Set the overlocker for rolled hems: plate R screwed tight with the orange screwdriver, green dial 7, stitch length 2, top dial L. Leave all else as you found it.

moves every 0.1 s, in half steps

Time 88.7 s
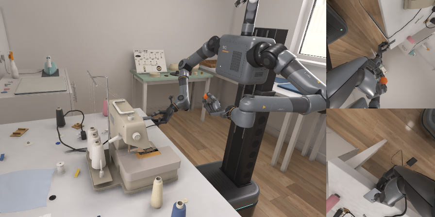C522 R491642554409500460500600500014t517532624i525562625m506563625r487540567e546574645 L558580490456445570522417448006t517469623i525438624m506455564r486457556e674564456

Rt500506500i499493500m500495500
Rt500506500i499493500m500495500
Rt500501500i499493499m500494500
Rt500499499m500494500
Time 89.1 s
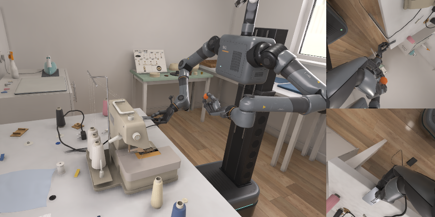C522 R491642554409500460500600500002t517537624i524554625m506557625r487540567e546574645 L558580490456445570522417448006t517469623i525438624m506455564r486457556e674564456

Rm500494499
Rt501509498i500496499m500498499r500500499
Rt502520494i499492497m500495496r500500497
Rt503529488i499487494m500492494
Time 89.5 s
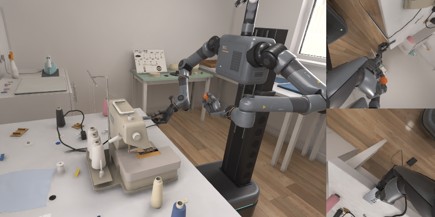C522 R491642554409500460500600500000t517538623i524552625m506553624r487540566e546574645 L558580490456445570522417448006t517469623i525438624m506455564r486457556e674564456

Rt504528488i499484493m500490494r500500497
Rt504527488m500490494r500500497
Rr500500497
Ri499484492r500500497
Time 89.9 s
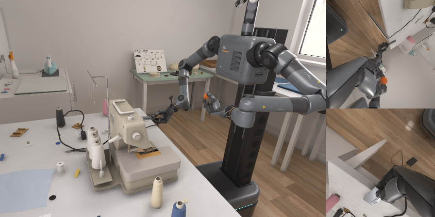C522 R491641554409499460500600500000t516539623i524552625m506552623r487540562e546574645 L558580490456445570522417448006t517469623i525438624m506455564r486457556e674564456

Rr500500497
hold
Rr500501497
R500498500
